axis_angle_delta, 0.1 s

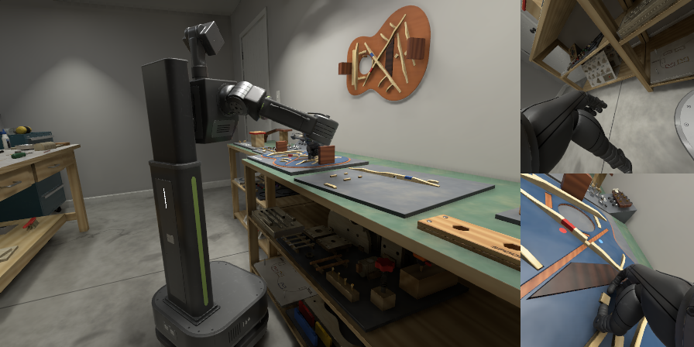R 519 -249 800, 0 0 -100, 98 22 0, 12, tips 15 22 90, 15 56 91, 5 37 54, -9 35 48, -18 35 44. L 128 289 436, 6 5 -100, -98 -21 -7, 81, tips 13 10 103, 18 -89 104, 3 -90 105, -11 -90 102, -24 -88 86. Base. Camera -663 -886 1035, 75 62 -22, 63 -77 -5

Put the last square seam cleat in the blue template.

right position: -0.1 0.0 1.5; rotation: 0.00 0.18 0.98 0.3; gripper: 1.2; thumb: 0.0 0.0 0.0; index: 0.0 0.0 0.0; middle: 0.0 0.0 0.0; ring: 0.0 0.0 0.0; little: 0.1 -0.1 0.1
left position: 0.0 0.0 0.0
base: 0.0 0.0 0.0
